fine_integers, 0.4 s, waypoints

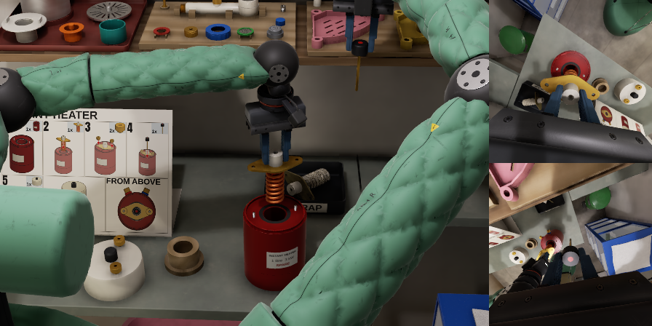R 879 -374 527, 0 1 -100, 0 -100 -1, 30. L 786 -222 313, 0 0 -100, -41 91 0, 30. Camera -481 -396 1182, 81 15 -57, 17 -98 -2
87896,-37390,52651,-31353,23,34,3045,78643,-22232,31315,6662,-30701,30,2960

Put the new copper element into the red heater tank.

87930,-37492,52619,-31343,17,37,0,78720,-22267,25037,6361,-30740,-43,1963
